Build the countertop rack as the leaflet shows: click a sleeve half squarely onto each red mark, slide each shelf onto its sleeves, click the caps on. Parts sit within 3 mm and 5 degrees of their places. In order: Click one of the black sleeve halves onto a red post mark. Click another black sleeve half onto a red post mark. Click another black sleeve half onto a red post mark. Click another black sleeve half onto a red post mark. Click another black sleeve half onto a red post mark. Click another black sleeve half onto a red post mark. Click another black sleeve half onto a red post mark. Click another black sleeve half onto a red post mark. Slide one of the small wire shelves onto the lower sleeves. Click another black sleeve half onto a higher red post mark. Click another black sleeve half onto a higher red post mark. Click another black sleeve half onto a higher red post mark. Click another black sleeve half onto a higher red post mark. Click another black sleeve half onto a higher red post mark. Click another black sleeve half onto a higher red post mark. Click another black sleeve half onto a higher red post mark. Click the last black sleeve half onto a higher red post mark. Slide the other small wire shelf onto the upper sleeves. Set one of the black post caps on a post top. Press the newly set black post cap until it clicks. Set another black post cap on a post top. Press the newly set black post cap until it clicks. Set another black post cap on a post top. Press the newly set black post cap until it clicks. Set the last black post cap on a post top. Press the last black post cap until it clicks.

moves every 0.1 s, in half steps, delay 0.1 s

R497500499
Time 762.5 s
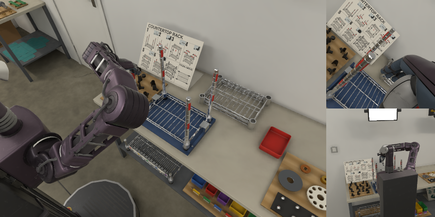C549 R455638409500600500561500580080t513490603i518589604m503590605r489590602l476588586e473590330

Rm500499500
Ri498500500m500484499r500491501l500498501
Ri496500500m500463488r500464495l502480506
Ri496500500m501453468r502446473l505455497
Ri497500500m502465463r502457456l506449473
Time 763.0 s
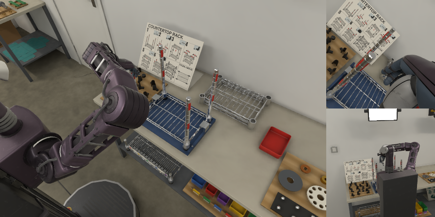C549 R455638409500600500561500580073t513490603i515589604m503561599r489565601l477575591e473590330

Rl503468461
Rm501496489l502490471
Rm500499495l500500486
Rt500501500i500499500m500500496r500501496
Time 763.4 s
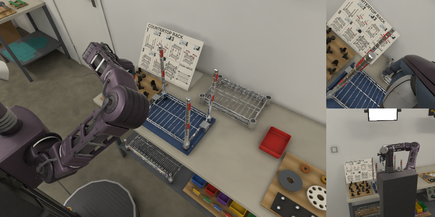C549 R455638409500600500561500580060t513489603i513589604m505536566r491533559l482532554e473590330

R485502507t500512501i500489501l500500497e491490508
R467506515t500514501i500485501e474474519
R444512524499498498500t500514501i500485501e463468536
R432516532497496499500t500512500i500487500r500500499e461474549
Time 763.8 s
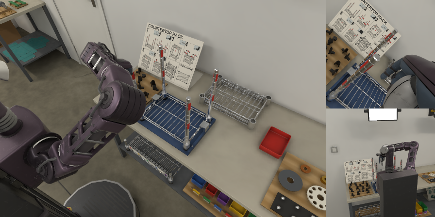C549 R451639410500600500561500580042t513501604i513576605m505536563r491534556l482532550e471588332

R435520532t500513500i500488500
R449520528500496500500t500512500i500488500
R467514519t500510500i500495500
R484506508t500507500i500495500
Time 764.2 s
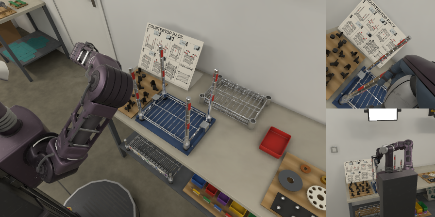C549 R440642416500600499558501581020t513516605i513561605m505536563r491534555l482532550e464584341

Rt500503499i500494499m500500499
Rt501515496i502480495m500500498r500500498l501501498
Rt500508498i500493498m500500499r500500499l501500500
Rt501518495i502486495m500500498r500500498l500501498
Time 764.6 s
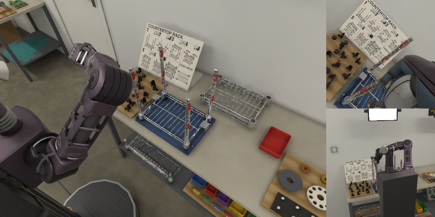C549 R439643417500600499558500581003t513527603i514548603m505536561r491534555l482533549e463584343

Rt499492502i498511503m500500501r500500501l500500501
hold
R496498500
Rt500495501
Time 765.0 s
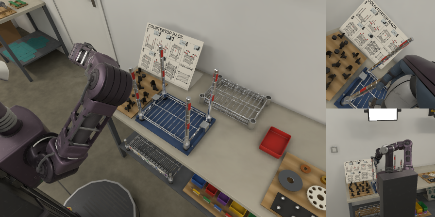C549 R439643417500600499558501581011t512522604i512556605m505536562r491534555l482533550e463584343

Ri500501500
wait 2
R498502501
R498508501e500506500
R497520499e500518500
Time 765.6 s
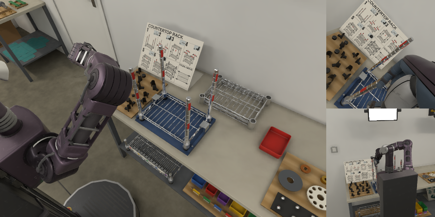C549 R439643417500600499558500581013t513521604i513557605m505536562r491534555l482533550e463584343

R496532500e500532500
R497544502e501542502
R498554501e502548503
R498552501e501546502
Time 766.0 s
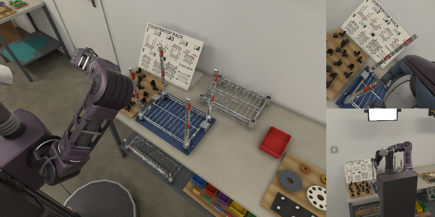C549 R438649417500600499558500581013t513521604i513557605m505536562r491534555l482533550e463590344

R497546499e500546500
R497542499e499544498
R497542499e500544500
R498544501e501544502
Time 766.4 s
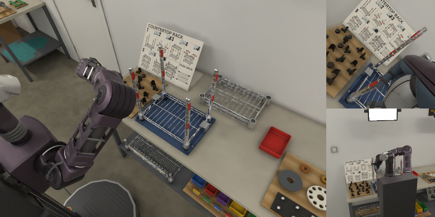C549 R438659417500600499558500581013t513521604i513557605m505536562r491534555l482533550e463599344

R497542502e500544500
R498546501e500546500
R497544499e500546500
R497542499e500544500
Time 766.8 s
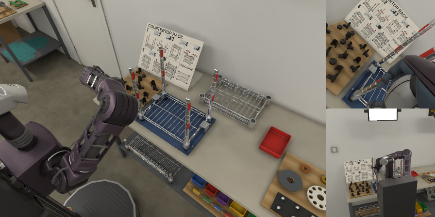C549 R438668417500600499558500581013t513521604i513557605m505536562r491534555l482533550e463608344

R497540499e499544498
R498544501e500546500
R498544501e500544500
R498540501e499542498
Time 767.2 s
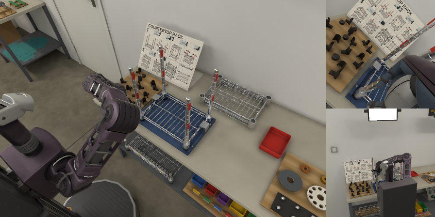C549 R439676417500600499558500581013t513521604i513557605m505536562r491534555l482533550e463617344

R497528499e497538495
R496514500
hold
hold
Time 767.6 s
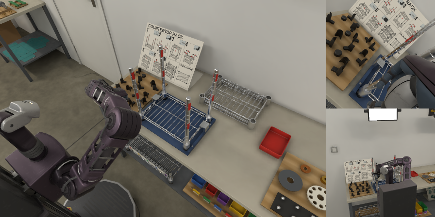C549 R438683417500600499558501581013t513521604i513557605m505536562r491534555l482533550e463624343

hold
hold
R487518520504490502500
R472536542508480505500
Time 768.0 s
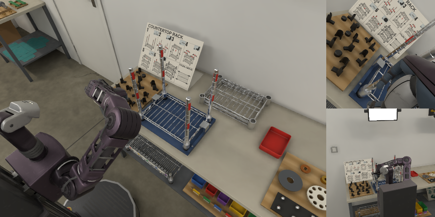C549 R438683417500600499558500582013t513521604i513557605m505536562r491534555l482533550e463624343

R459554565510470505500
R452560574512466507500
R450568578512462507500e501550568
R450568580510462508500e498554570
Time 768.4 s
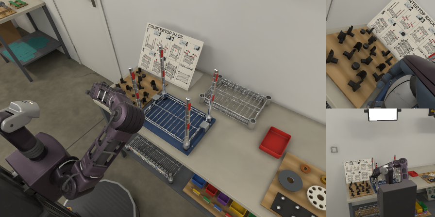C549 R430693430495600506540497592013t513521604i513557605m505536562r491534555l482533550e464630353

R453564585505462508500e494560571
R456560590502464511500e490568573
R461554594499466513500e483574573
R465548597497468514500
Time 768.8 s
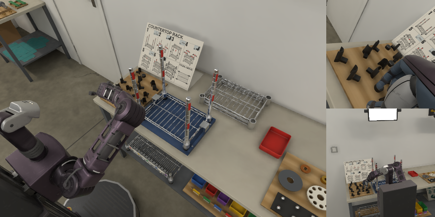C549 R421706447488599506516496599013t513521604i513557605m505536562r491534555l482533550e463642368

R472536585496474512500
R477526567497480509500
R486514538499488506500
hold
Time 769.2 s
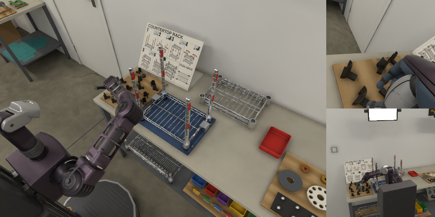C549 R416713462480598499499501600013t513521604i513557605m505536562r491534555l482533550e458657380

R498498501
hold
hold
R500524500
R503550501500502500500
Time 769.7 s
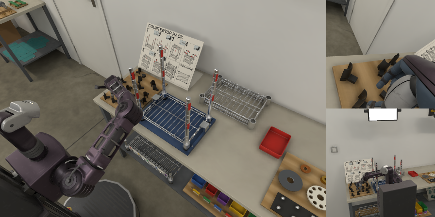C549 R415713463479598500498500600013t513521604i513557605m505536562r491534555l482533550e457659381

R503560501e498524508
R500552500
R497538499
R497526499
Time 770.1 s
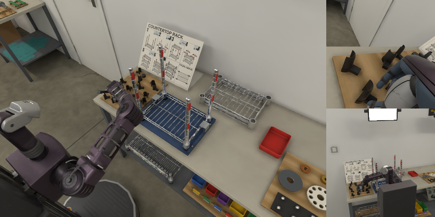C549 R416723463479598500499500600013t513521604i513557605m505536562r491534555l482533550e457663383

R500512500
R499504498
hold
hold
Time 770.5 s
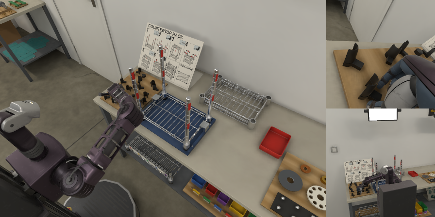C549 R416727463479598500499500600013t513521604i513557605m505536562r491534555l482533550e457665383

hold
Rt500506500i500495500
hold
Ri500495500
Rt500505500i501495500
Rt500504500i501495500
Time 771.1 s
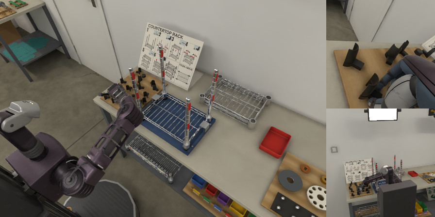C549 R416727463479598500499500600006t513526604i513553605m505536562r491534555l482533550e457665383

Rt500501500i500497500
Rt500504498i500495498
Rt501508497i501491497m500500497r500500497l500500498
Rl501500498
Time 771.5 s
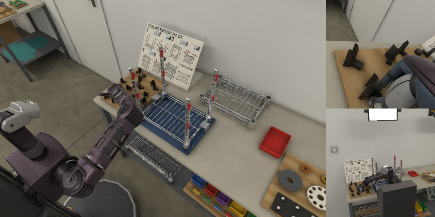C549 R416727463479598500499500600003t513527604i513550606m505536562r491534555l482533550e457665383

Rt501509497
Rt501509498m500500497r500500498l501500498
Rr500500498
Rm500500497r500500498l500500498
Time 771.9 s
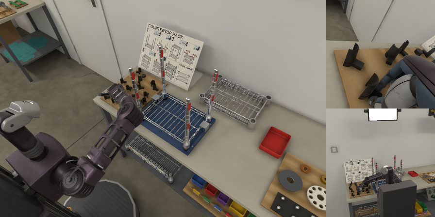C549 R416727463479598500499500600003t513528604i513550606m505537558r492534552l483533547e457665383

R497494499
R497468499m500500497r500500498l500500498
R499438498
R500420493502502499500
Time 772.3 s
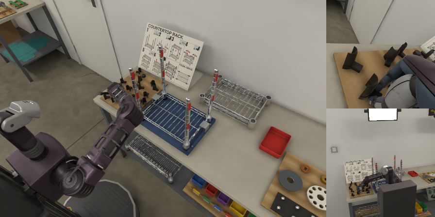C549 R416723463479598500499500600003t513528605i513550606m505537555r492534550l482533545e457664383

R500420481502504499500e505444478
R499424458503510498500m500501499r500501499l500501499e511426462
R501430432504516495500e517416446
R510436412506520494500
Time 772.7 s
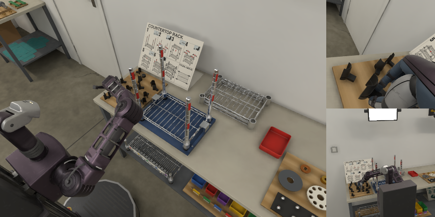C549 R416708458480598502503498600003t513528605i513550606m505537554r492534549l482534544e458653378

R520440402507522496500
R535450399506522498500r500501499l500501499
R546456399504520500500
R558462403503518501500e545470397
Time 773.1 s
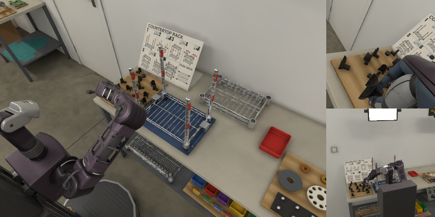C549 R422696439484598510518493598003t513528605i513550606m505538554r492535548l482535543e464639363

R566468407502518503500e544480391
R574474412500516504500
R579478413500514504500
R584480417501512502500
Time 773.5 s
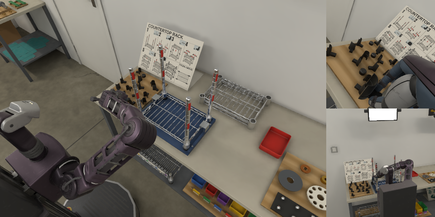C549 R435690421483597514530491595003t513528605i513550606m505538554r492535548l482535543e474635341

R587484417501512502500e534532380
R588484419501512502500e527540380
R586486420499510503500e520550384
R588486422498510501500e515560390
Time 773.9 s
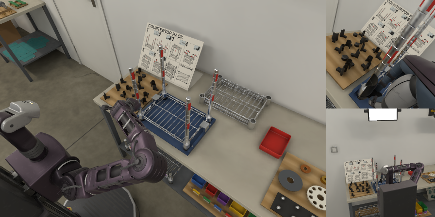C549 R453686405482597518538490592003t513528605i513550606m505538554r492535548l482535543e481641317

R589486424498508501500e507564400
R591486424499508498500e502568408
R591486424499508498500e497568418
R591486424497508499500
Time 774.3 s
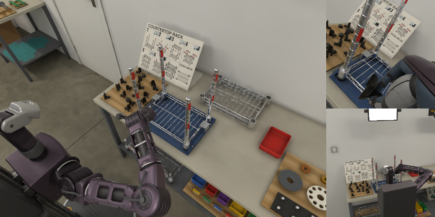C549 R471684389483597519543490590003t513528605i513550606m505538554r492535548l482535543e483654297

R591486427497508499500
R593486430497508499500
R596486431496508498500
R598484434496508498500
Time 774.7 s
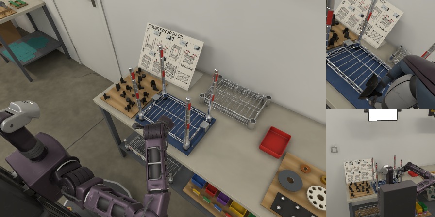C549 R489681375483597519548491587003t513528605i513550606m505538554r492535548l482535543e482666285

R601484439496510498500
R602486455494512499500
R602490474492512498500
R594496506491514501500e510456534
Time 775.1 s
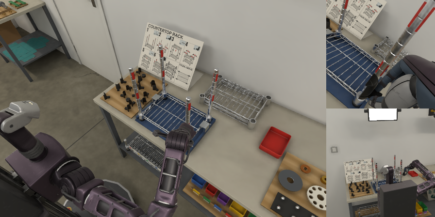C549 R509678364485597518554493584003t513528605i513550606m505538554r492535548l482535543e481670282

R583502532492516503500
R565506549492516503500
R545510552494514502500
R525508539
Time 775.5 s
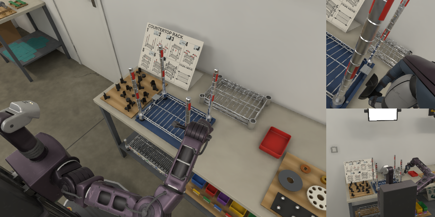C549 R524679369484598514561499579003t513528605i513550606m505538554r492535548l482535543e483661291

hold
R499498503500502500500
hold
R498498501
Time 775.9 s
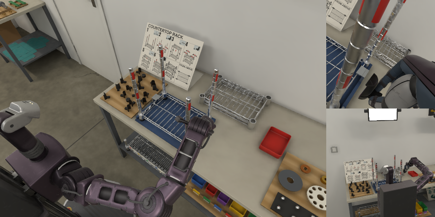C549 R527680373484598514564500577003t513528605i513550606m505538554r492535548l482535543e485658296

R494506506498500501500
R486516511496502505500
R478520517494504506500
R473516520496504505500
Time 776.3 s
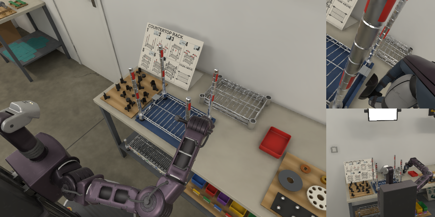C549 R525682374482598512564502576003t513528605i513550606m505538554r492535548l482535543e485658296

R474508519
R479502516498500501500
R483500514498500501500
R482500512
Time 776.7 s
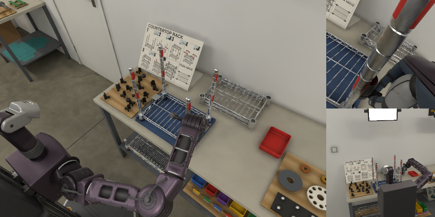C549 R520683378480597510565505576003t513528605i513550606m505538554r492535548l482535543e485658298

R483498511
R485496510498500501500e498490504
R486496511e497490502
R484498513e498492504
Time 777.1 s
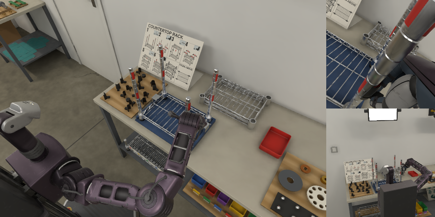C549 R519683379480597510566506575003t510528604i513550606m505538554r492535548l482535543e485657298

R483498511t505508498i501491497
R480498513
R481498515
R481498515t504507498i502490497
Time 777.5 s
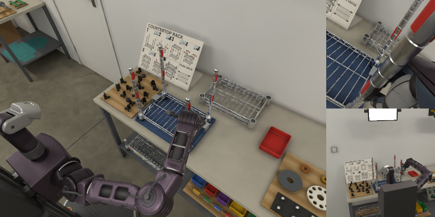C549 R518683379480598510566506575002t510529604i513551606m505538554r492535548l482535543e485656299

hold
R482498512501498502500
hold
R487500506
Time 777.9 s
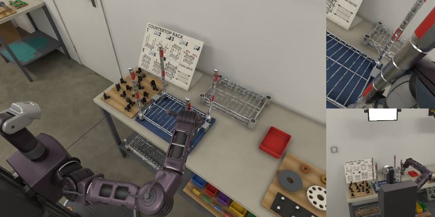C549 R517683380480597510566506575004t506528604i513553606m505538554r492535548l482535543e485655299

R494500502t507506499i502489497l500500501
R501502497i502490497m500500501r500500501
R507502493502498499500t506505499
R511502488i502492498m500499502r500500501l501499501
